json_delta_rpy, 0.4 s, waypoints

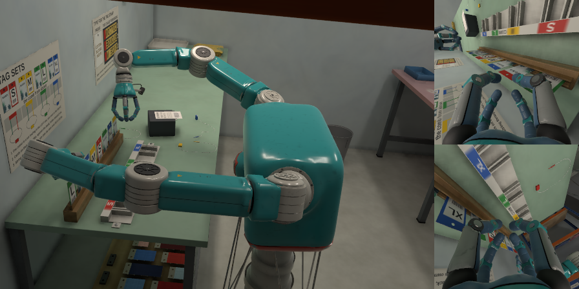R 562 -270 174, -15 44 -88, -19 86 47, 21, tips 0 -19 122, 15 0 121, 0 16 121, -15 0 121. L 640 55 152, -4 -79 -61, -73 44 -53, 30, tips 0 22 123, 21 0 123, 0 -21 123, -21 0 123. Base. Camera 224 1045 788, 0 -89 -46, -100 -4 8

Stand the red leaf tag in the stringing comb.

{"right": {"position": {"x": 38.6, "y": 19.4, "z": -4.3}, "rotation": {"roll": 2.5, "pitch": 13.1, "yaw": -22.2}, "grip": 0.24, "thumb": {"thumb_x": 0.0, "thumb_y": -3.2, "thumb_z": 1.8}, "index": {"index_x": 7.2, "index_y": 0.0, "index_z": 2.2}, "middle": {"middle_x": 0.0, "middle_y": 6.1, "middle_z": 2.1}, "ring": {"ring_x": -7.2, "ring_y": 0.0, "ring_z": 2.2}}, "left": {"position": {"x": -0.4, "y": 0.5, "z": 0.4}, "rotation": {"roll": 0.0, "pitch": -0.1, "yaw": -0.1}, "grip": 0.24, "thumb": {"thumb_x": 0.0, "thumb_y": 0.6, "thumb_z": 0.0}, "index": {"index_x": 0.3, "index_y": 0.0, "index_z": 0.1}, "middle": {"middle_x": 0.0, "middle_y": -0.3, "middle_z": 0.1}, "ring": {"ring_x": -0.3, "ring_y": 0.0, "ring_z": 0.1}}, "base": {"forward": 0.2, "left": 0.0, "turn_left": 0.0}}
